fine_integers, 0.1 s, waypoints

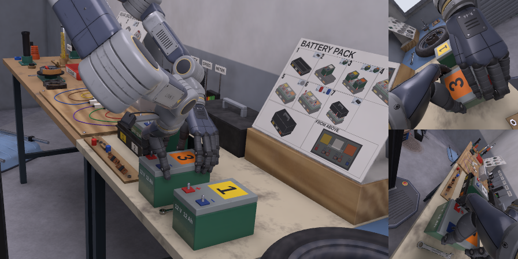R 309 -51 86, 13 5 -99, -28 96 1, 95, tips 13 -7 124, 19 105 124, 3 102 125, -13 103 122, -28 99 105. L 395 -21 85, -16 -5 -99, -28 96 -1, 94, tips 17 5 125, 22 -105 123, 4 -104 125, -12 -104 122, -28 -102 103. Base. Camera 150 -1063 534, 22 92 -32, 97 -22 6
30905,-5112,8603,-4211,29795,486,9540,1320,-683,12370,1946,10525,12405,312,10188,12454,-1292,10255,12172,-2794,9901,10519,39502,-2088,8516,4199,-29449,475,9443,1663,498,12495,2174,-10465,12290,442,-10427,12491,-1207,-10449,12158,-2804,-10212,10347,0,0,0

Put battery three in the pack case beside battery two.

31082,-5192,8115,-4253,29863,195,7956,1631,4012,12330,1983,8354,12858,363,8921,12516,-1229,9661,12275,-2787,9923,10517,39461,-2067,8117,3985,-29422,355,7980,1659,-3862,12478,2002,-8861,12667,374,-9109,12622,-1215,-9772,12323,-2749,-10196,10338,-1,30,8
